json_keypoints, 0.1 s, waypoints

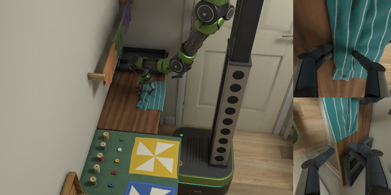R 262 -127 72, 70 0 -71, 71 0 70, 35, tips 0 -27 145, 12 25 146, -12 25 146. L 413 19 24, 4 0 -100, -99 9 -4, 48, tips 0 33 146, 12 -32 146, -12 -32 147. Base. Camera 181 1669 1506, 10 -73 -68, -99 -13 0
{"right": {"points": [177.1, -127.0, 156.8, 242.0, -126.9, 52.2, 281.2, -126.9, 91.0], "thumb": [0.0, -26.9, 145.2], "index": [11.5, 25.3, 146.4], "middle": [-11.5, 25.5, 146.3]}, "left": {"points": [408.1, 19.0, 143.8, 379.1, 22.0, 22.5, 446.8, 15.7, 25.3], "thumb": [0.0, 33.2, 145.5], "index": [11.5, -32.0, 146.4], "middle": [-11.5, -31.8, 146.8]}, "base": [0.0, 0.0, 0.000]}

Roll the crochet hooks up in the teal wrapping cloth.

{"right": {"points": [177.5, -126.4, 156.4, 239.4, -126.3, 49.1, 283.5, -126.1, 92.2], "thumb": [0.0, -30.9, 145.2], "index": [11.5, 29.3, 146.4], "middle": [-11.5, 29.5, 146.3]}, "left": {"points": [407.7, 19.0, 150.7, 380.8, 21.7, 29.5, 444.7, 15.5, 32.2], "thumb": [0.0, 30.2, 145.0], "index": [11.5, -30.0, 146.4], "middle": [-11.5, -29.9, 146.3]}, "base": [0.4, -0.4, 0.000]}
